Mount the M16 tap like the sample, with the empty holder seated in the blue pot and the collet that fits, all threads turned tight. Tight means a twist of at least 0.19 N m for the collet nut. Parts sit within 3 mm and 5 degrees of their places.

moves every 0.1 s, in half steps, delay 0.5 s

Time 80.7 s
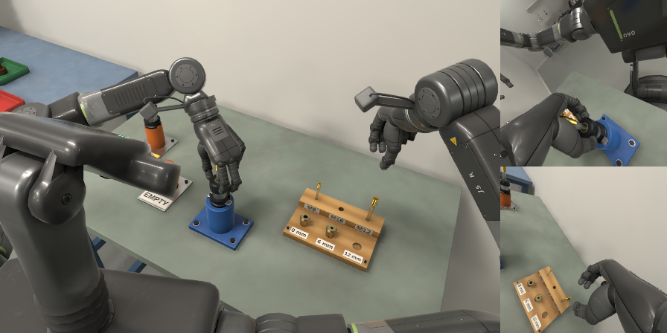C544 R557614370499600500502500600032t515523624i524570625m506570626r490540566l478539559e586608287 L480642378500600500434500575038t519481625i524429625m506426625r490457556l478458551e396612376

L495414492r500500502l500500502
L493416485
L486434461r500500502
L480452440r500500502l500500501e479470490
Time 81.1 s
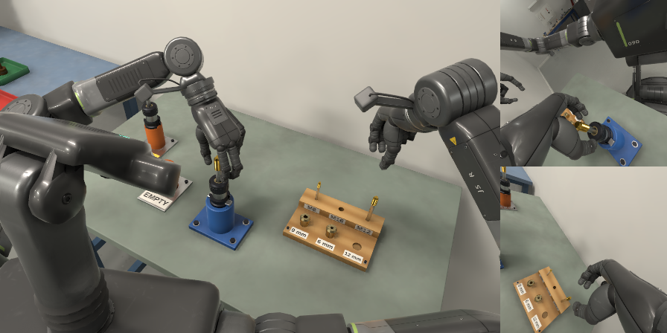C544 R557613370499600500502500600032t515523624i524570625m506570626r490540566l478539559e586607287 L480630378500600501433500574046t516484625i524423625m506423625r490459560l478459554e398606375

L478474438
L481486450
L489496467r500501501l501501501
L492496481
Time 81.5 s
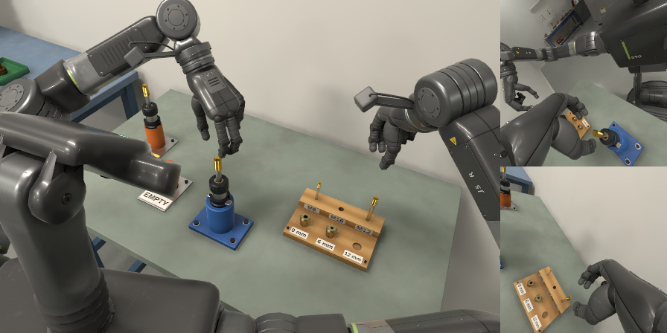C544 R557614370499600500502500600032t515523624i524570625m506570626r490540566l478539559e586607287 L480613377501600501433500574046t515484625i524423625m506423625r490459563l478460558e401596372

hold
L497498494
hold
hold
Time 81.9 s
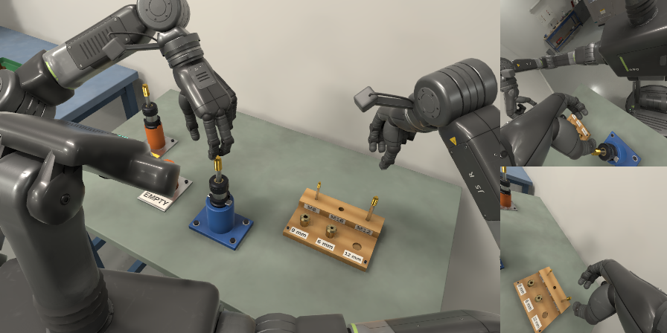C544 R557613370499600500502500600032t515523624i524570625m506570626r490540566l478539559e586607287 L476606366500600501433499574046t515483625i524423625m506423625r490459565l478460559e396592370

hold
hold
hold
hold
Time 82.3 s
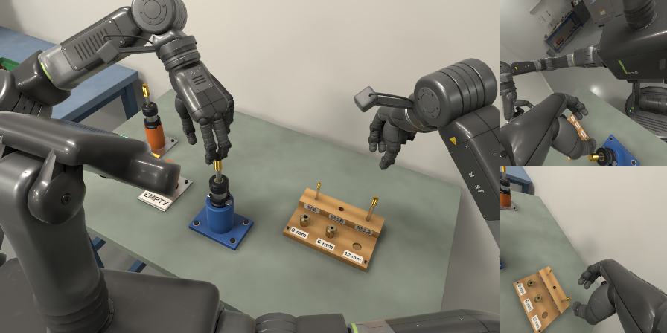C544 R557614370499600500502500600032t515523624i524570625m506570626r490540566l478539559e586607287 L476606364500600501433500574046t515483625i524423625m506423625r490460566l479461560e395592370

hold
hold
hold
hold
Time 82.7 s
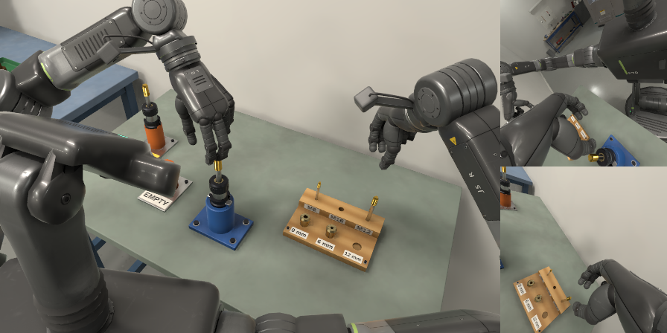C544 R557614370499600500502500600032t515523624i524570625m506570626r490540566l478539559e586607287 L476606364500600501433500574046t515483625i524423625m506423625r490460566l479461560e395592370

hold
hold
hold
hold
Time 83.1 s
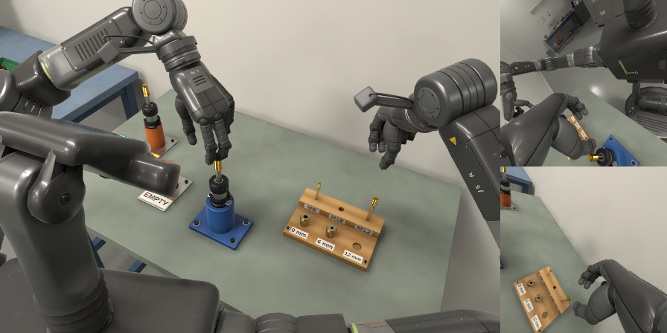C544 R557614370499600500502500600032t515523624i524570625m506570626r490540566l478539559e586607287 L476606364500600501433500574046t515483625i524423625m506423625r490460566l479461560e395592371

done
